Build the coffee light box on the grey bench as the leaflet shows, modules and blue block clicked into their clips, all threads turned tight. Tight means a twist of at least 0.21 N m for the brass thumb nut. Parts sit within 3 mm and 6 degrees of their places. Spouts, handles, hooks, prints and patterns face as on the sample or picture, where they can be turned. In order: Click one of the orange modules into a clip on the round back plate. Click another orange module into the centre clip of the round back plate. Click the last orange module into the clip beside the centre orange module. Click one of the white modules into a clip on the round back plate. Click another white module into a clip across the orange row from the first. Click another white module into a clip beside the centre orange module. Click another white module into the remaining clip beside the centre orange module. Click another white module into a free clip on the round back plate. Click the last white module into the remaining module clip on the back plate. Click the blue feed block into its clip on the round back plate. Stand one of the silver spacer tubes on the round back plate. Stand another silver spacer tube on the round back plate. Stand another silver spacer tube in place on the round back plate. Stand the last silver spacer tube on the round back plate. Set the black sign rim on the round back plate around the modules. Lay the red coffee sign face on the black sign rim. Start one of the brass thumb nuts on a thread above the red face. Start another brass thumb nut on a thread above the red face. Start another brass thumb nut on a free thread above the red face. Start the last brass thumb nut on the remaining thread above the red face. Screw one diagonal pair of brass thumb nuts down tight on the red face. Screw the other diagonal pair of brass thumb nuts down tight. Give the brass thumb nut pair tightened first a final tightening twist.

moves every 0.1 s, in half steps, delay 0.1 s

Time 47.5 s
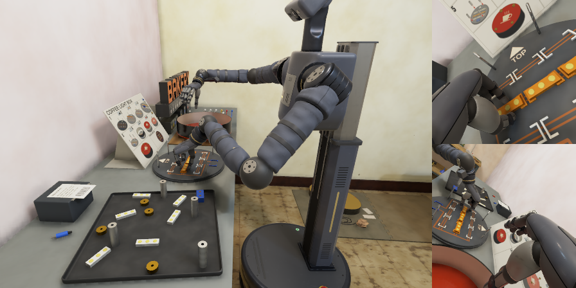C522 R469576573485590459470456415096t515488623i521606624m504606625r487607622l472604602e558545621 L469621478499600500599501484011t516472625i516438626m507455562r490457556l478458551e531588403

L500484500t499493500i500506500
L500488500i500507500
Lt500494500i501507500
L500498500t500495500i501507499
Lt500495500
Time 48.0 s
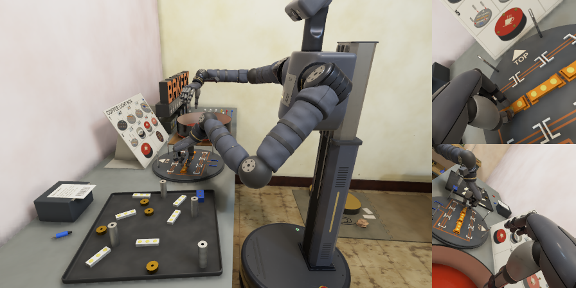C522 R469576573485590459470456415096t515488623i521606624m504606625r487607622l472604602e558545621 L468618478498600500599502484000t516465625i516445626m507456574r490460566l479461560e530587403

Lt499494500
hold
L503504500500496500500t500494498i501506498m500500499l500500499
L504510501499492502500i501506498m500500497r500500498l500500498
L504516501r500500497l501500497
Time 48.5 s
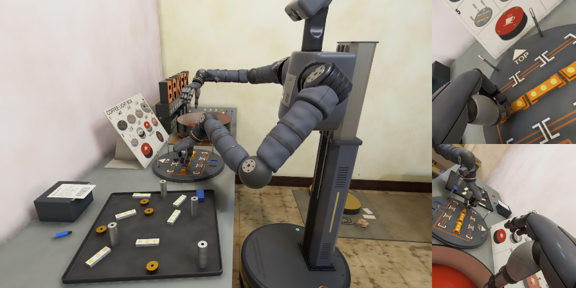C522 R469576573485590459470456415096t515488623i521606624m504606625r487607622l472604602e558545621 L469618478498600500599502486000t515460625i517449626m507456574r490460566l479461559e530587404

L503522500t501493498i501508498m500500497
L503528500t501492497i501509497m500500497r500499497l501499498
L501534498500500497500m500500497l500499498
L501532498r500499498
Lt501489497i501508497m500500498r500499498l500499498
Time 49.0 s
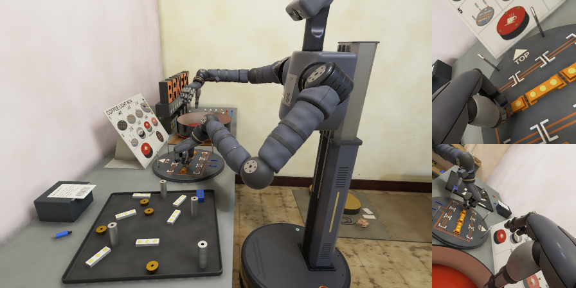C522 R470576573485590459470456415096t515488623i521606624m504606625r487607622l472604602e558545621 L468619479496600501599504487000t514462625i517451625m507456569r490459561l479460556e531588404

Lt502488496i502509496m500500497r500499498
Lt502487496i502510496r500499497l500499498
Lt502486496m500500498
L506522499t501492497i500504498m500500501r500501500l501500500
L504506501t501504499i499491501m500500506r500502503l501501504
L503476500t500512499i498483500r500501507l500501504e487486500
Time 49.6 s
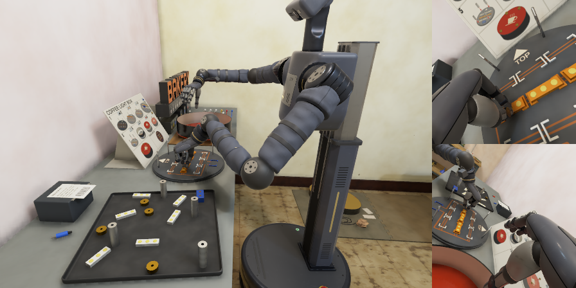C522 R470576573485590459470456415096t515488623i521606624m504606625r487607622l472604602e558545621 L469619479496600501599504488000t515461625i517450625m507456566r490458558l479459553e531588404

L502442497t500513500i498482500m499500506e477476497
L501412483500504500500m500501503l500500502e474466487
L503406464500506500500i499495500m500500502r500500502l500500502
L500428433500510500500i500499500m500500501
L501460406500516500500
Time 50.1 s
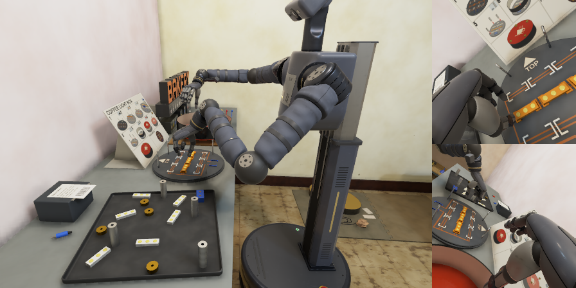C522 R469576574485590459470456415096t515488623i521606624m504606625r487607622l472604602e558545621 L469602475497600500599503485015t515474624i515432625m507457573r490460565l479460558e526582401

L502482392500518500500l500501501
L503496390501518498500
L503500390501518498500
L502502392500518500500
L502516394500518500500
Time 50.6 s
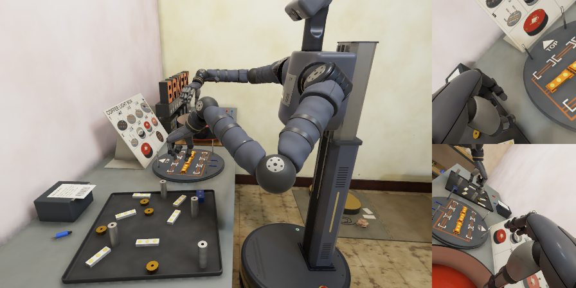C522 R469576573485590459470456415096t515488623i521606624m504606625r487607622l472604602e558545621 L470597446498600501595502469015t515474624i515432625m506457574r491460566l478461560e540574376

L500534403500516500500e564460439
L501552434500510500500
L501564467
L500554487498502499500
L500534497
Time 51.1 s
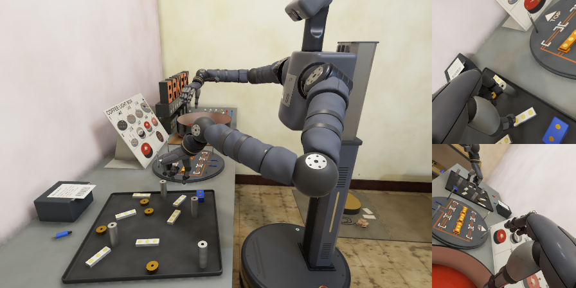C522 R469576573485590459470456415096t515488623i521606624m504606625r487607622l472604602e558545621 L470607425498600501591502458015t515474624i515432625m506457574r491460566l478461560e554567363

L502516501
L502506501
hold
hold
L500516500
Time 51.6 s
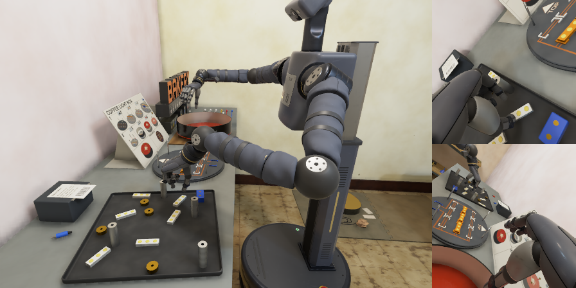C522 R469576573485590459470456415096t515488623i521606624m504606625r487607622l472604602e558545621 L470612425498600501591502458015t515474624i515432625m506457574r491460566l478461560e555568363

L501534498
L501540496
L501538496
L501532498
L500524500t500497500i500503500
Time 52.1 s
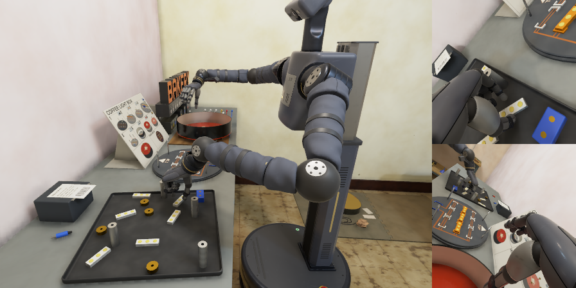C522 R469576573485590459470456415096t515488623i521606624m504606625r487607622l472604602e558545621 L471621424499600501591501458015t515474624i515432625m506457574r491460566l478461560e556571364

L500514500t500496500i500504500
L500508500500498500500t500496500
L500504500t500496500i500504500
Li500504500
Lt500496500i500504500
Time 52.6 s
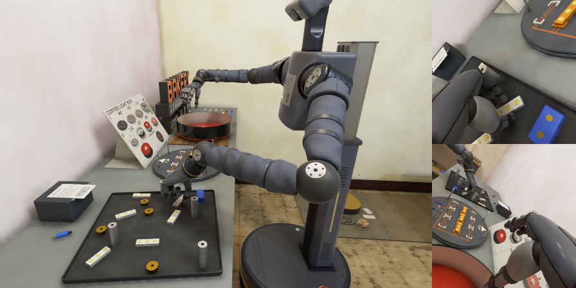C522 R470576574485590459470456415096t515488623i521606624m504606625r487607622l472604602e558545621 L471624424498600501591502458010t515471624i515436625m506457574r491460566l478461560e557572365

Lt500496500i500504500
L500502500t500495500i500505500
L500492500t500497499i500502499
L500476500t501493498i501506498m500500499r500500498l501500499
L500444500t502489496i502510496m500500497r500500497l501500497
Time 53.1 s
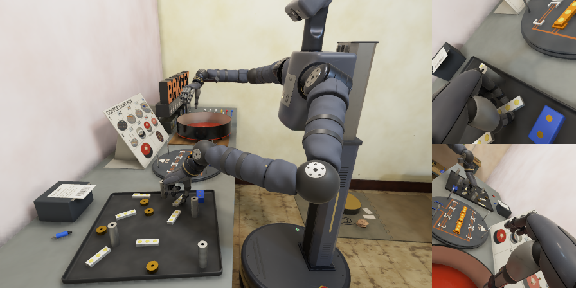C522 R469576573485590459470456415096t515488623i521606624m504606625r487607622l472604602e558545621 L471622424499600501591501459006t514469625i515439626m506457574r491460566l478461560e557572365

L502418504i502511497
L503404518t501489497m500500497r500500497l501500497
L506406541500496500500m500500497r499500497l501500497
L513432574500492500500i501511496m500500497
L518464599500490500500m500500497r500500497l500500498
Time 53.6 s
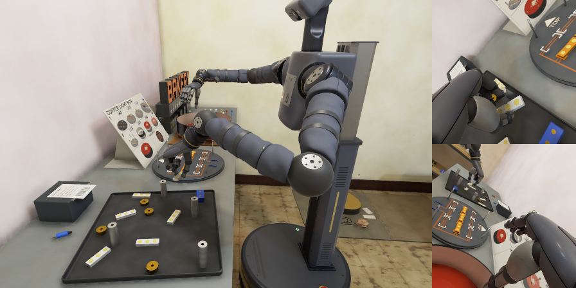C522 R469576573485590459470456415096t515488623i521606624m504606625r487607622l472604602e558545621 L472600431498600501592502461005t515468624i516440625m506456569r490460561l479461555e552567364

L521486611500490500500
L520496616500488500500m500500497r500499497l500499498
L522500617500488500500
L522500614500490500500m500500497l500499498e440530595
L522500614500490500500e443524600
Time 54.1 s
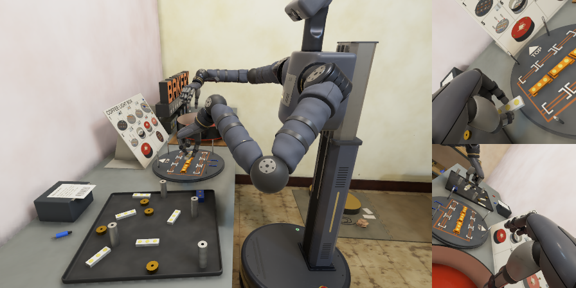C522 R469576573485590459470456415096t515488623i521606624m504606625r487607622l472604602e558545621 L477597462498600501596502471005t515468624i516440625m507456566r490459558l479460552e535578384

L522500614500488500500m500499498r500499499l500499499e450522608
L523500616500488500500e458518614
L523500616500488500500e463506614
L522502614500488500500r499499499l500499500e459486606
L520508610500490500500e470486602
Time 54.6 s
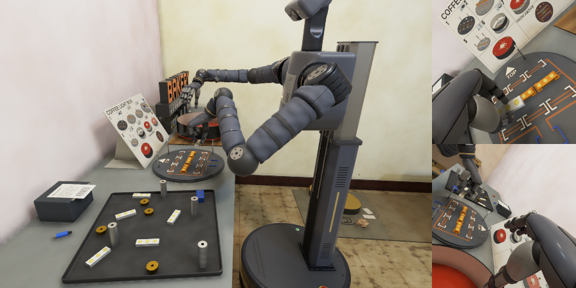C522 R469576574485590459470456415096t515488623i521606624m504606625r487607622l472604602e558545621 L483597494498600500598502482006t515468624i516440625m507455563r490458557l478459551e522583414

L516538592500492500500e496506582
L513570567500494500500e516522554
L509580533e523528519
L504574508e522526495
L500556497
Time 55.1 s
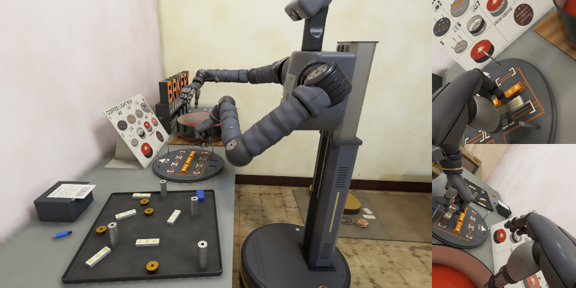C522 R469576574485590459470456415096t515488623i521606624m504606625r487607622l472604602e558545621 L487612513498600499599502488006t515468624i516440625m507455563r490458556l478458551e521584432

L500536497
L498516499
hold
L501500498
hold
hold
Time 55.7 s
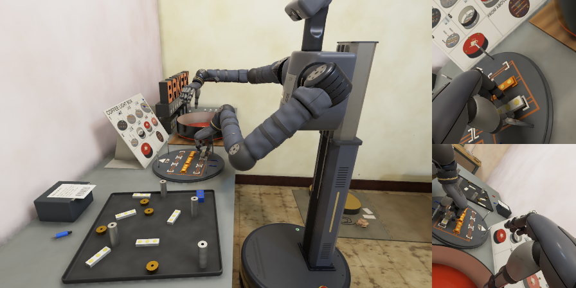C522 R469576573485590459470456415096t515488623i521606624m504606625r487607622l472604602e558545621 L486618513498600500599502488006t515468624i516440625m507455563r490458556l478458551e524587431

L501504498500496500500
L503506500
L503508500500496500500
L501506498
L500506500
L500506500
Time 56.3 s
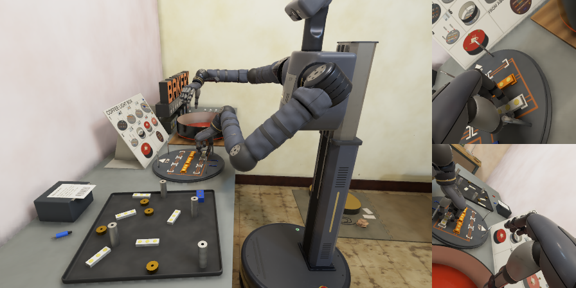C522 R469576574485590459470456415096t515488623i521606624m504606625r487607622l472604602e558545621 L487620512498600500600502491006t515468624i516440625m507455563r490458556l478458551e524588431

L500506500
Lt502492498i501508498
Lt501497499i501503499
Lt500501500i500499500
Lt500502500i500498500
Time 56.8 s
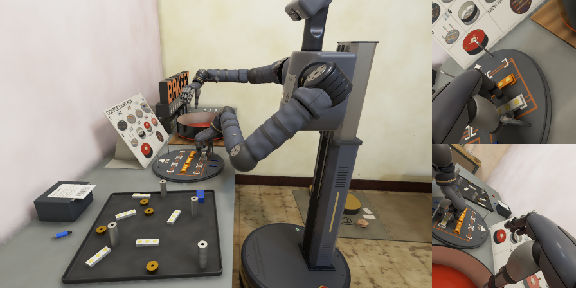C522 R469576573485590459470456415096t515488623i521606624m504606625r487607622l472604602e558545621 L487621513498600500600502491006t515468624i516440625m507455563r490458556l478458551e525589431

L501498498t500503500i500497500
L501492498t500503500i500497500
L500486500t500496500i500504500m500501511r501502510l501503509
L500484500i500504500
L500488500i500505500r500501508
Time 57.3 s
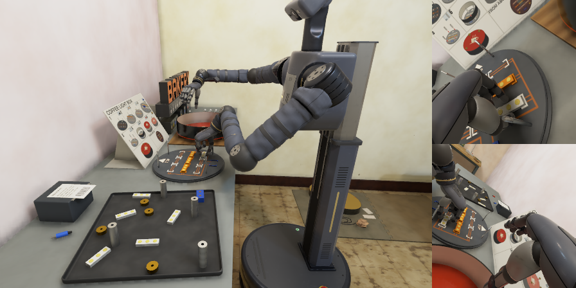C522 R469576573485590459470456415096t515488623i521606624m504606625r487607622l472604602e558545621 L487619512498600500600502490010t515471624i516437625m507456566r490459558l478459553e524588431

L498492499t500496500i500505500
Lt500496500i500505500
L500500500t500496500i501505500
Lt500496500i501505500
Lt500496500i500505500
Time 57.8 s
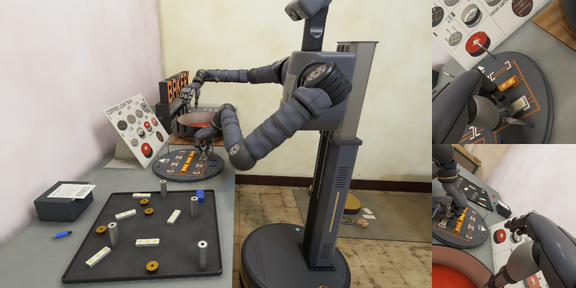C522 R469576574485590459470456415096t515488623i521606624m504606625r487607622l472604602e558545621 L487618512498600500600502490000t515464624i516445626m507456574r490460566l479461560e524588432

L500506500501502498500t500496500
L500512500501504498500t500496500
L501516498t501497499i501504499r500500499l500500499
L501520498500502500500t501493498i501505498m500500498r500500498l500500498
L501528498t501491497i501507498m500500497r500500497l500500497
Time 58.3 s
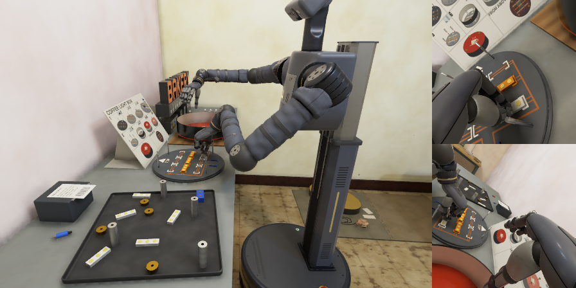C522 R470576573485590459470456415096t515488623i521606624m504606625r487607622l472604602e558545621 L487619513498600501599502489000t515461625i517450625m507456574r490460566l479461560e524588431

L503532500t501486495i502514494m500500497r500500497l501500497
Lm500500497r500500497
L503532500m500500497r500500497l501499497
Lm500500497r500500497
hold
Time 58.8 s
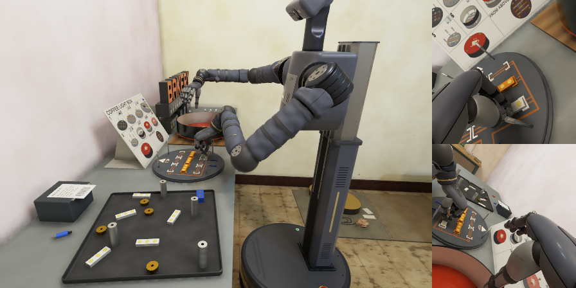C522 R470576573485590459470456415096t515488623i521606624m504606625r487607622l472604602e558545621 L486619513496600502599504489000t515462625i517450625m507456570r490460561l479461556e525589430

Li502512495m500500498r500500498l500500498
L504520498t501492497i501505498m499500500r500499500l501500500
L504504498t500503499i499492500m500501504r500500502l500501503e494496498
L503470500t500512499i498483500m500500506r500500506e486484502
L501432496t500514501i498482500m500500506e479476507
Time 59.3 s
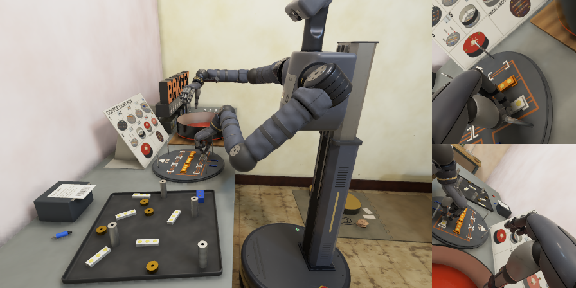C522 R469577574485590459470456415096t515488623i521606624m504606625r487607622l472604602e558545621 L487618512498600500599502489000t515462624i516447625m506457570r490460561l479461555e524588430

L499406479500502500500i499488500m500500502l500500502e474470494
L495408455t500504500m500500501r500500502e474468474
L487436423500504500500l500500502e481468434
L481468398500506500500e489466394
L481488385e507474383
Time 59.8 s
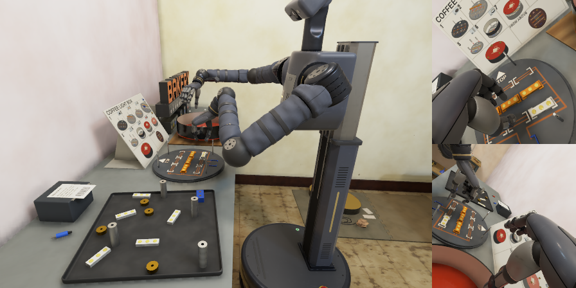C522 R469576574485590459470456415096t515488623i521606624m504606625r487607622l472604602e558545621 L485598500498600501599502486015t515474624i515432625m506456574r490460566l479461559e518581424

L481496385501504498500e525482385
L483500387500506497500
L481500385498506499500
L481500385500506500500
L481502385e566480404
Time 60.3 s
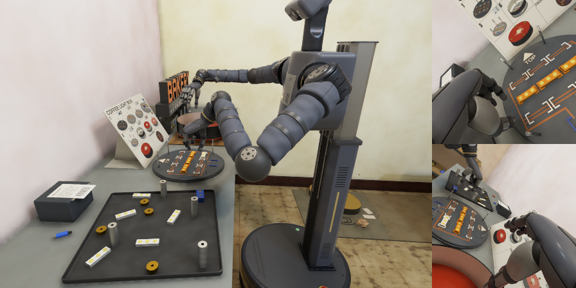C522 R469576574485590459470456415096t515488623i521606624m504606625r487607622l472604602e558545621 L480597468499600501598502481016t515475624i515432625m506456574r490460566l478461559e526575392

L481500385500504500500
L481500385500506500500
L480500387500506500500
L480500387500504500500
L481500385500504500500
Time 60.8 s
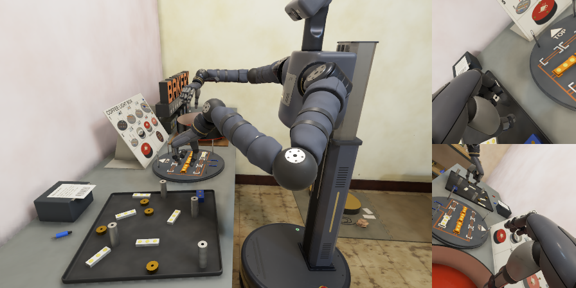C522 R469576573485590459470456415096t515488623i521606624m504606625r487607622l472604602e558545621 L475597436499600501597502476016t515475624i515432625m506456574r490460566l478461559e545566367

L481504385500504500500
L482512388500504500500
L483526397500504500500
L489550427499504502500
L493568461
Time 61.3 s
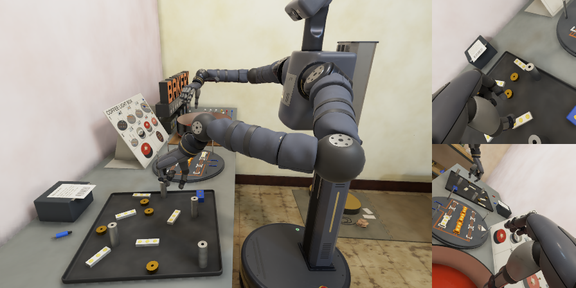C522 R469576573485590459470456415096t515488623i521606624m504606625r487607622l472604602e558545621 L470601406499600501596502472016t515475624i515432625m506456574r490460566l478461559e560554355

L497558485
L500538497
L502518501
hold
hold
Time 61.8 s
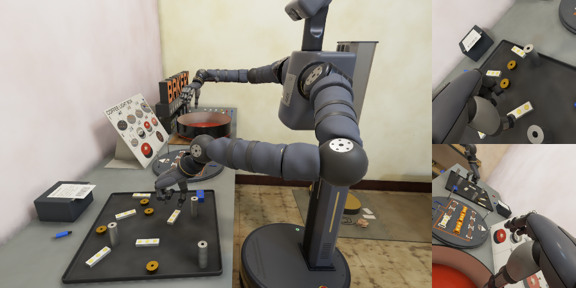C522 R469576573485590459470456415096t515488623i521606624m504606625r487607622l472604602e558545621 L469612403498600501596502472016t515475624i515432625m506456574r490460566l478461559e563556355

hold
L500516500
L500534500
L500542500
L498540499500502500500e493510505
L500532500
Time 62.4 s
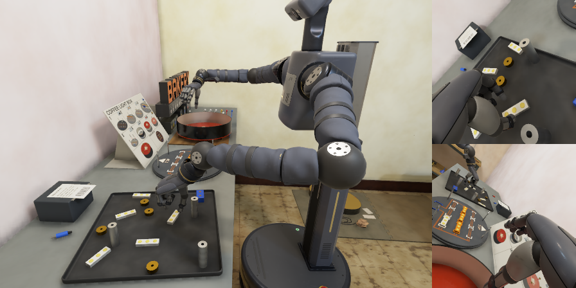C522 R469576573485590459470456415096t515488623i521606624m504606625r487607622l472604602e558545621 L469618403498600501596502472016t515475624i515432625m506456574r490460566l478461559e562558356

L500522500500500500500t500496500i500503500
L500514500
L499508502t500496500i500504500
Lt500496500i500504500
Li500504500
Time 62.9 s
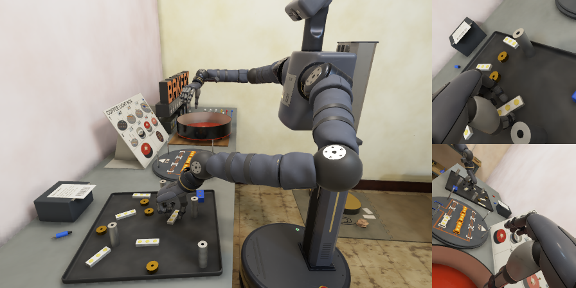C522 R469576573485590459470456415096t515488623i521606624m504606625r487607622l472604602e558545621 L469624403498600501596502471012t515472624i515434625m506456574r490460566l478461559e562560357

Lt500496500i500504500
Lt500495500i500504500
L500502500t500495500i500504500
L500492500t500497499i500501499
L498476499t501494498i501505498m500500499r500500499l500500499
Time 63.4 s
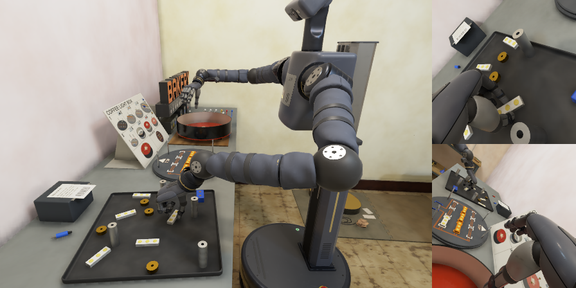C522 R470576574485590459470456415096t515488623i521606624m504606625r487607622l472604602e558545621 L469623403499600501596501471007t514469625i515439626m506456574r490460566l478461559e562560357

L498446499t502490497i502510497m500500497r500500497l501500497
L502420501t502489497i502511497
L501400506500498500500t501489497m500500497r500500497l501499497
L498392519500496500500m500500497r500500497l501499498
L491410549500490500500m500500497r500500497l501499498
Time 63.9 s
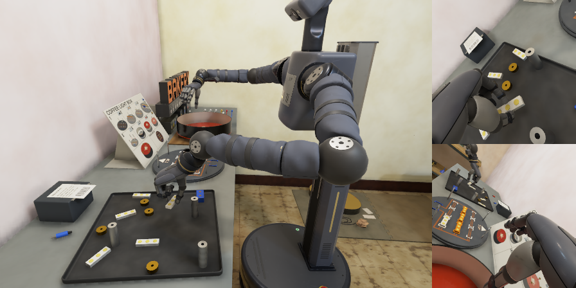C522 R469576573485590459470456415096t515488623i521606624m504606625r487607622l472604602e558545621 L469607403498600501596502472005t515468624i516440625m507456571r490460563l479461556e562554355

L486438581501482498500m500500497r500500497l500500498
L482468603500476497500
L480490612498472499500m500500497r500499497l500500498
L479498616500472500500e407546579
L481500617500474500500m500500497l500499499e409536589
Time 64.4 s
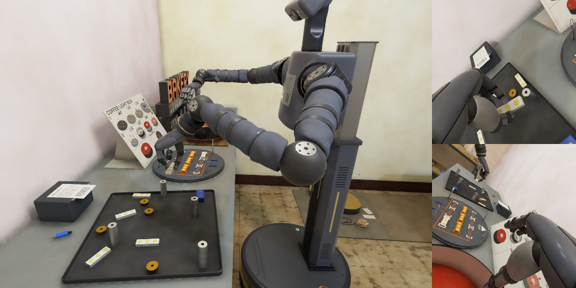C522 R469576573485590459470456415096t515488623i521606624m504606625r487607622l472604602e558545621 L465592426499600500599501490005t515468624i516440625m507456567r491460559l479460553e544562365

L482500616499472502500m500500497r499499498l500499499
L482500613499472502500
L483500602500476500500
L486500586500480500500t502489497m500499500r500498499l500499499
L491500559500486500500
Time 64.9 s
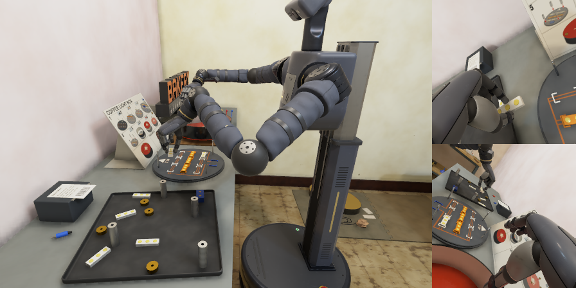C522 R469576574485590459470456415096t515488623i521606624m504606625r487607622l472604602e558545621 L459592457498600500599502515005t515468624i516440625m507456563r490458556l479459551e522570393

L495500535500492500500
L499502514
L500500503
hold
hold
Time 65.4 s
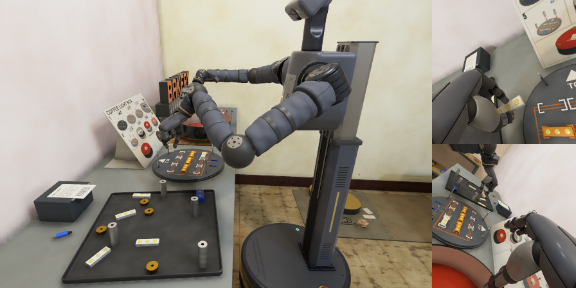C522 R469576573485590459470456415096t515488623i521606624m504606625r487607622l472604602e558545621 L458592466499600500597502522006t515468624i516440625m507455563r490457556l478458550e517571403

L500500500 B500500499
B500500491
B500500475
L500498503 B500500458
R503500505 B500500446
R503500505 L502498504 B500500438
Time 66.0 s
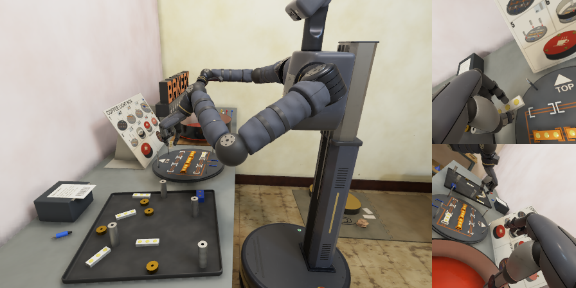C522 R475576582483590460464457417096t515488623i521606624m504606625r487607622l472604602e568545624 L457592476499600500599501515006t515468624i516440625m507455563r490457556l478458550e511571409

L502500501 B500500435
B500500438
B500500446
B500500459
B500500474
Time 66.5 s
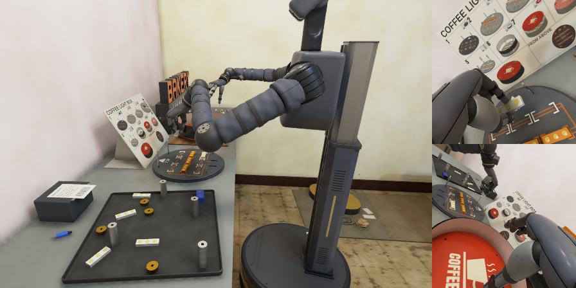C522 R501576609474590465446456428096t515488623i521606624m504606625r487607622l472604602e601545628 L458592510498600500600502492006t515468624i516440625m507455563r490457556l478458550e495571432

L498500496
R497500495
L498500496
hold
hold
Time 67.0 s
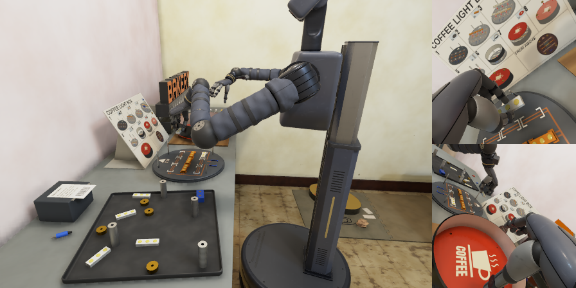C522 R507576613472590466443456431096t515488623i521606624m504606625r487607622l472604602e607545628 L459592516498600500599502487006t515468624i516440625m507455563r490457556l478458550e493571437

L502502501
L500514500
L501530498
L501558498
L500582500
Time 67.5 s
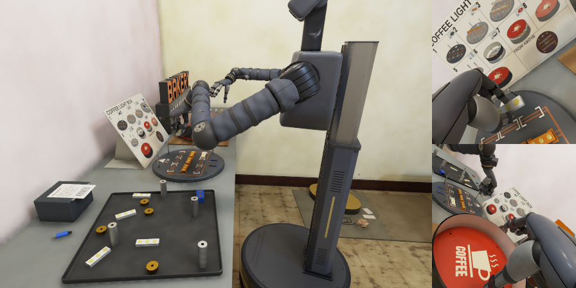C522 R507576613472590466443456431096t515488623i521606624m504606625r487607622l472604602e607545628 L459595516498600500599502488006t515468624i516440625m507455563r490457556l478458550e494572436

L500590500
L501582498e519526489
L501560498
L500534500
L502516501
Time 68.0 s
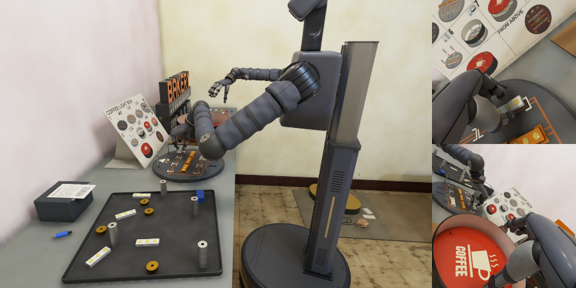C522 R507576613472590466443456431096t515488623i521606624m504606625r487607622l472604602e607545628 L459616516499600500599501488006t515468624i516440625m507455563r490457556l478458550e499580433

hold
hold
hold
L500502500500498500500
L498508499500496500500
L501510498
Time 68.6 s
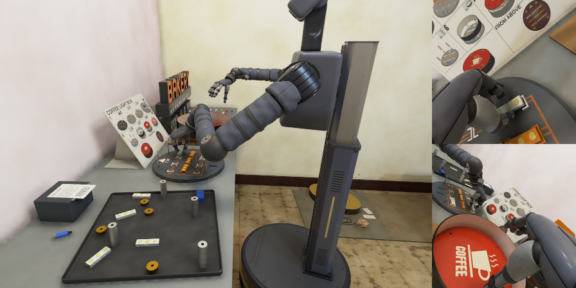C522 R507576613472590466443456431096t515488623i521606624m504606625r487607622l472604602e607545628 L459619516498600500599502488006t515468624i516440625m507455563r490457556l478458550e500581433

L501508498
L500506500
L500504500t501491498i501508498
Lt500497499i500503499
L500500500t500501500i500499500
Lt500502500i500498500
L500498500t500503500i500497500
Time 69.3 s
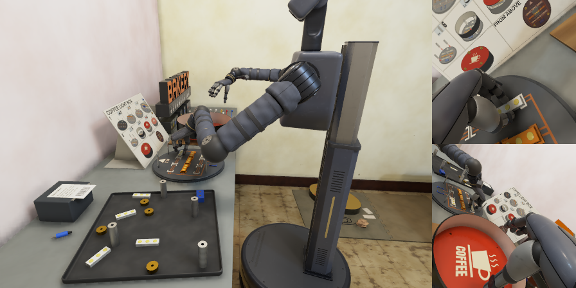C522 R507576613472590466443456431096t515488623i521606624m504606625r487607622l472604602e607545628 L460621516498600500599502489008t515469624i516438625m507455563r490457556l478458550e501582434

L500492500t500503500i500497500
L500484500t500495500i500504500m499502511r500503510l501503509
L500484500i500504500
L498488499i500505500r500502508
Lt500495500i500505500m500499503
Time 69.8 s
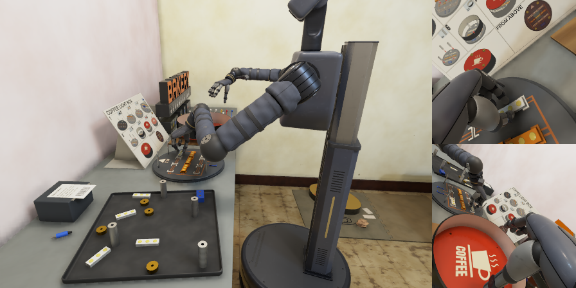C522 R507576613472590466443456431096t515488623i521606624m504606625r487607622l472604602e607545628 L460618516498600500599502489003t515467624i516440625m506457573r490460565l479461558e500581434

L500498500t500495500i500505500
Lt500495500i501505500
Lt500495500i501505500
Lt500495500i501505500
L501506498t500496499i500505499
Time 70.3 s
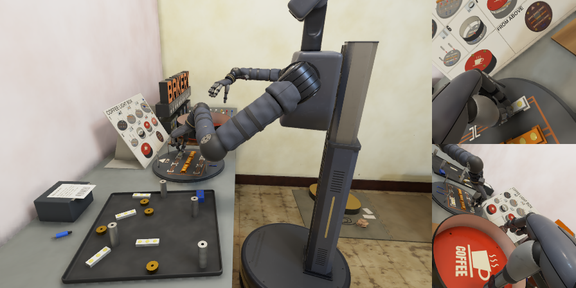C522 R507576613472590466443456431096t515488623i521606624m504606625r487607622l472604602e607545628 L459617516498600500599502489000t515460625i517446626m506456574r490460566l479461559e500581434

L501514498500502500500t500491497i501510497m500500498r500499498l500499498
L501518498t500492497i501508497m500500497r500500497l501500497
L501520498500502500500m500500497r500500497
L501528498t501491497i501507497m500500497r500500497l500500498
L501532498498500499500t501487497i501508497m500500497l500499498
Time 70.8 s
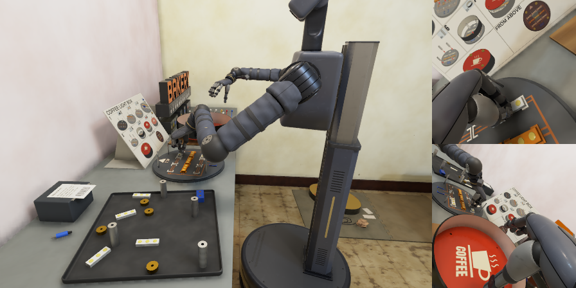C522 R507576613472590466443456431096t515488623i521606624m504606625r487607622l472604602e607545628 L459619516497600501599503488000t514461625i517451625m506456571r490460563l479461557e500581433

Lt502486496i502509496m500500497r500499497
Lt502484495i502510496m500500497l500499498
Lt502484495i502511496m500500497r500500497l500500498
Lm500500497r500499497l500499498
Lr500500498
